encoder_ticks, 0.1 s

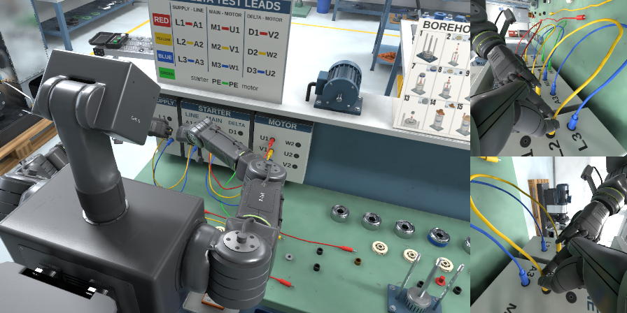R joints 74 -1 -84 56 56 -32 -40, 666 155 163, 72 1 -69, -1 100 0, 0, tips 12 30 105, 13 46 106, 6 37 62, -8 34 55, -18 33 50. L joints 46 43 -35 77 86 -53 -98, 664 258 163, 72 1 -70, -1 100 0, 0, tips 13 -30 105, 13 -46 106, 5 -36 62, -9 -34 55, -18 -33 50. Torso joints 802. Base. Camera -260 -311 889, 75 25 -61, 33 -94 2
2892,2032,1097,2689,2690,1685,1594,0,12,30,105,13,46,106,6,37,62,-8,34,55,-18,33,50,2576,2535,1645,2926,3027,1441,938,0,13,-30,105,13,-46,106,5,-36,62,-9,-34,55,-18,-33,50,802,0,0,2048

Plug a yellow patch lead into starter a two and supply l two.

2893,2029,1098,2682,2697,1687,1586,0,13,43,100,15,34,101,6,37,59,-8,34,53,-17,33,48,2580,2532,1644,2918,3027,1439,935,0,14,-42,100,15,-34,100,5,-36,59,-9,-34,53,-17,-33,48,802,0,0,2048
